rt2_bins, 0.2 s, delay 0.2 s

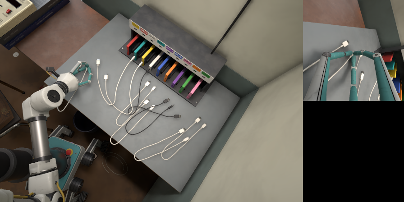R 501 -94 19, 80 2 -61, 33 -86 40, 3, tips 0 -10 198, 5 3 197, -7 4 199. Base. Camera 180 -464 841, 32 3 -95, 33 -94 8

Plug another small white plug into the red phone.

0 128 128 131 128 128 128 255 128 130 127 128 127 128 129 128 127 128 128 128
